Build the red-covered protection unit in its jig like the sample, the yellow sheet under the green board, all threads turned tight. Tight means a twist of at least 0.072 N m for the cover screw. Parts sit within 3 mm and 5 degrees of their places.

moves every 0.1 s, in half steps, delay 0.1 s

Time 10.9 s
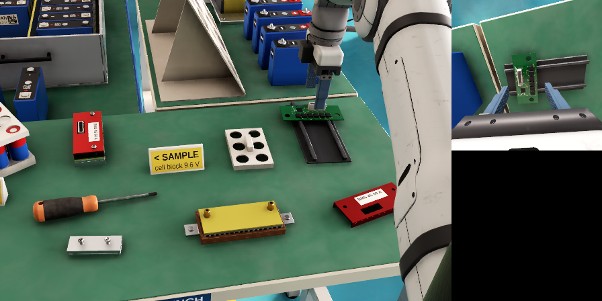C538 R555646479500600500512500401070e556556391

R499528502
R499540502
R499540502500502500500
R498534499
R500524500
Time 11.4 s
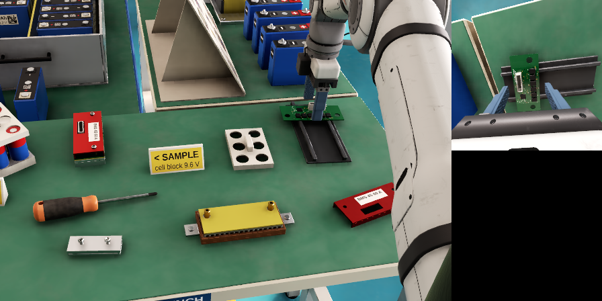C538 R555654479500600500511500401070e556560393

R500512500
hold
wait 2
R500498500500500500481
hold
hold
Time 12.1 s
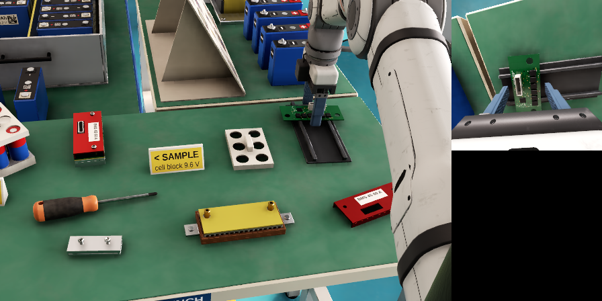C538 R555656480500600500511500401070e556562393

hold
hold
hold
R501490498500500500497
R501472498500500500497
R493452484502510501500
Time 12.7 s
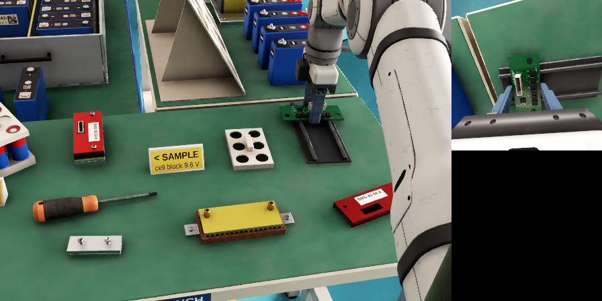C538 R555656480500600500511500401053e556562393

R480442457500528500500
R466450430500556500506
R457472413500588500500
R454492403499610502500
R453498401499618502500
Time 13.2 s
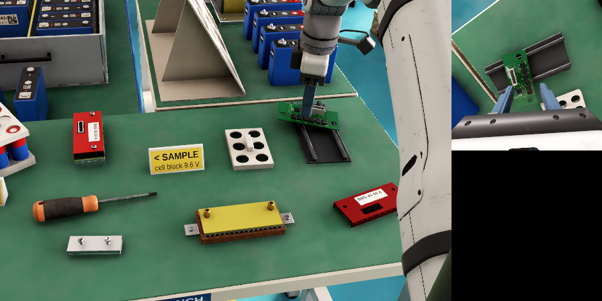C538 R549645467500600501472501404050e552541385

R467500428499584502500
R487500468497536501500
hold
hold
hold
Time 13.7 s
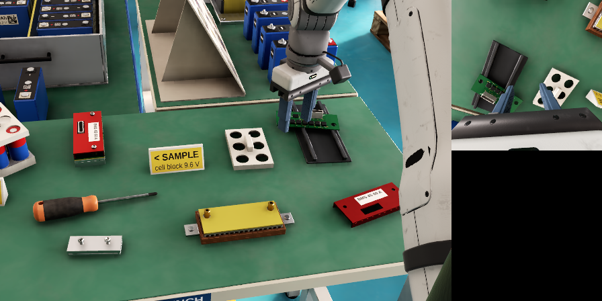C538 R542645453500600500423500436050e549530378

R505488508500488500520
R512478519500470500500
R527478545500440500500
R541488567500416500500
R550504580500406500500
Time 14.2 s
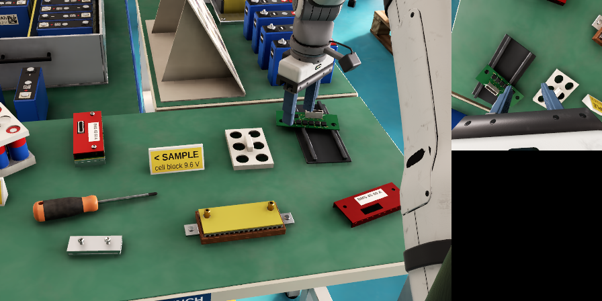C538 R545641457500600500440500420060e550532379

R547512576501410498500
R531520549501442498500
R514526523503476499500
R503520507
hold
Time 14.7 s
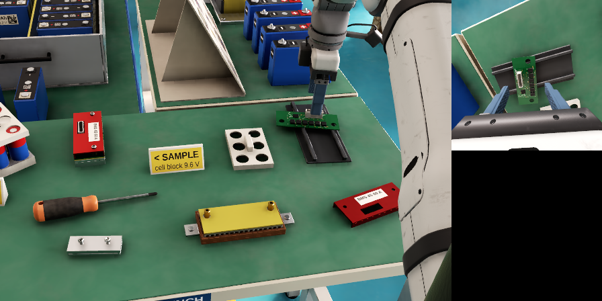C538 R554645472500600500496500400070e555547388

R500500500500502500500
hold
hold
R501512498
R501528498
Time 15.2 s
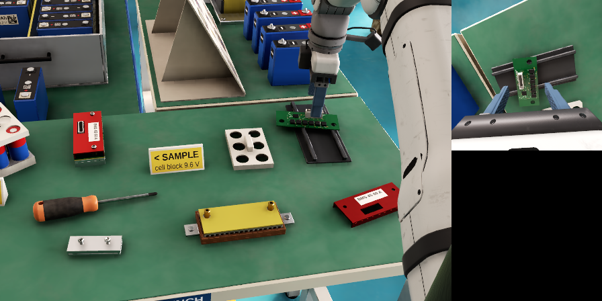C538 R554646472500600500496500400070e555547388

R501538498
R500538500
R500532500
R500524500
R500510500
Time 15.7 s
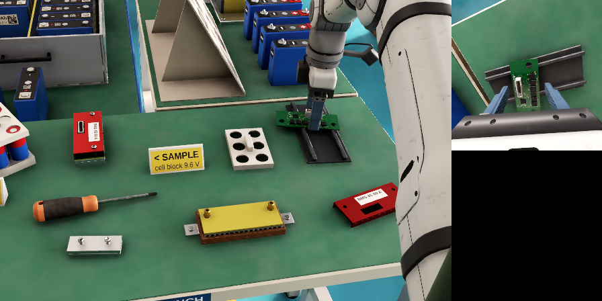C538 R554655472500600500496500400070e555552390

hold
hold
R500500500500502500481
hold
hold
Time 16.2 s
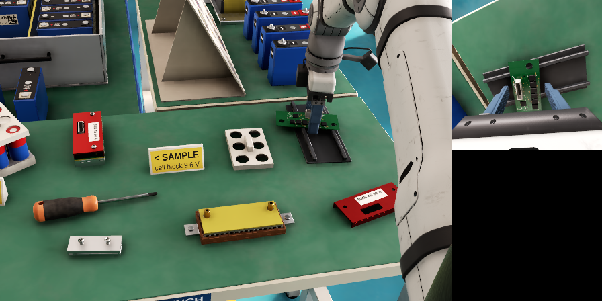C538 R554656472500600500495500400070e555553390

hold
hold
hold
hold
hold
hold
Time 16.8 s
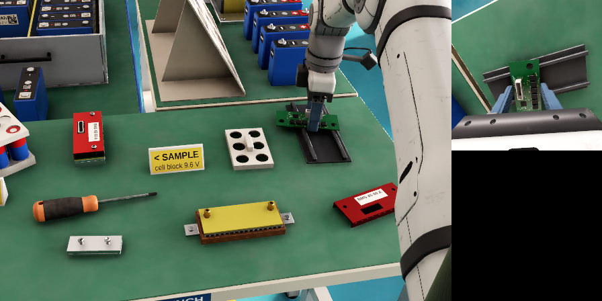C538 R554656472500600500495500400053e555553390

hold
R501490498500500500497
R501474498
R492456486500508500500
R478444463500524500500
R465452439500552500500
R458470420499584502500
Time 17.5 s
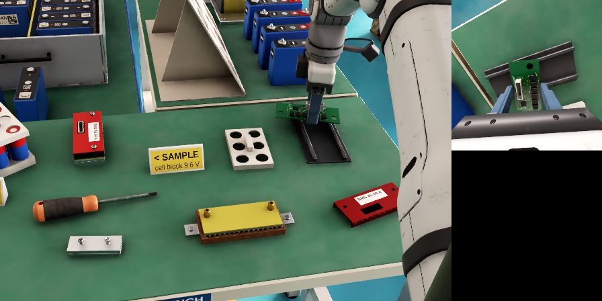C538 R553648469500600500487500401053e554545387

R454490411499604502500
R451496409499612502500
R449498408499612502500
R451498409497614501500
R451500409497614501500
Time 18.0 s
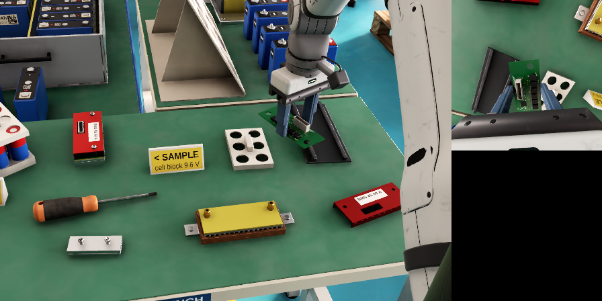C538 R540644446500600501415500448053e548526375

R451500409499614502500
R451498409499614502500
R452498410499614502500
R451500409499614502500
R451500409499612502500
